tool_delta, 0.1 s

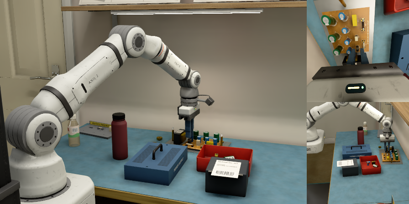R 137 491 1434, 1 100 1, -45 1 -89, 15. Base. Camera 546, 0 24 97, 100 2 0

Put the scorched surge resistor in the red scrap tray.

R500501515
